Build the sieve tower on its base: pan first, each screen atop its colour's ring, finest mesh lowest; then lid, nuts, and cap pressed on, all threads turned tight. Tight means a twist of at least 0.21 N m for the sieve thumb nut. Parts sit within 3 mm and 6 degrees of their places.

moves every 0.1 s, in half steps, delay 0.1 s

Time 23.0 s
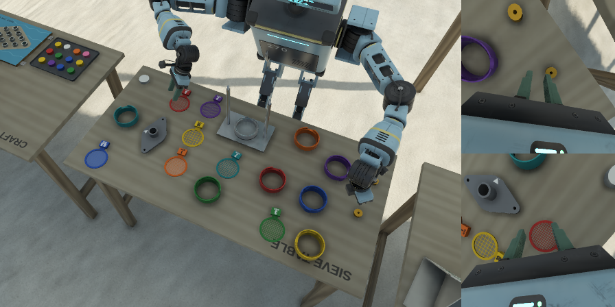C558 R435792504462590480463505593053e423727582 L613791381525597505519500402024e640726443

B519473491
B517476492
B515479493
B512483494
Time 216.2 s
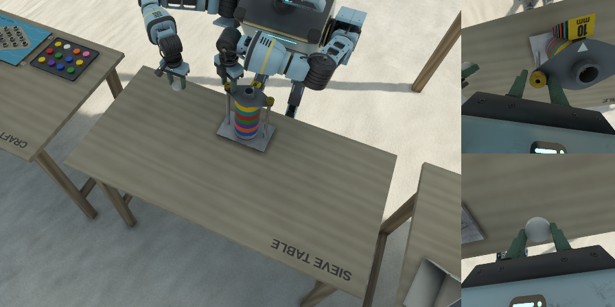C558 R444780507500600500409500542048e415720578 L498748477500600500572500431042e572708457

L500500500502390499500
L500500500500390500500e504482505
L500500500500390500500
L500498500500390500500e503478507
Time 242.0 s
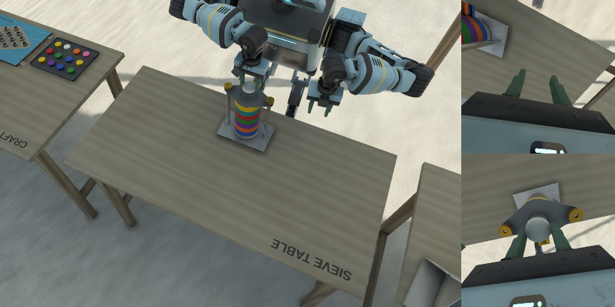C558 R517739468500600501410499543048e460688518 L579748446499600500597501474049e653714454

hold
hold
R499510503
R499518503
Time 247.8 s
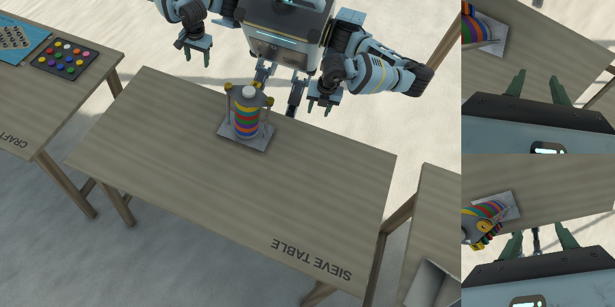C558 R469736496499600501410499543066e425697556 L578748446499600500597500474049e653714454

hold
hold
hold
hold
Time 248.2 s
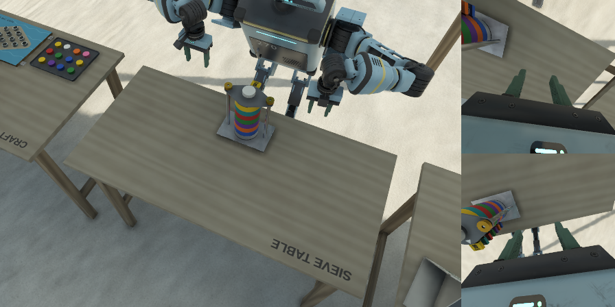C558 R469736496499600501410499543066e425697556 L578748446499600500597500474049e653714454

done
